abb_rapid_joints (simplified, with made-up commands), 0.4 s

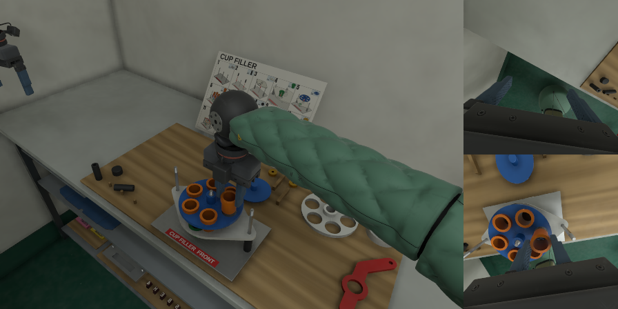R joints 126 64 -119 126 -76 84 72, 603 -313 167, 0 0 -100, -24 -97 0, 39. L joints 114 64 -101 107 103 -97 43, 714 404 238, 0 0 -100, 0 -100 0, 110. Torso joints 526. Base. Camera 167 -450 647, 75 24 -62, 33 -94 4
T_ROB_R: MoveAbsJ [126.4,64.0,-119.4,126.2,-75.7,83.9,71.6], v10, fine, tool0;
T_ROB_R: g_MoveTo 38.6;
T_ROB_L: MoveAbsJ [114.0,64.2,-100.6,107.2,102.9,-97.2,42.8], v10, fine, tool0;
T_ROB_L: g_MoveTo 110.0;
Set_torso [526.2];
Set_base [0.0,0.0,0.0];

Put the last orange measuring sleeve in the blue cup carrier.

T_ROB_R: MoveAbsJ [126.8,63.9,-120.8,126.3,-76.1,82.9,71.5], v20, fine, tool0;
T_ROB_R: g_MoveTo 32.7;
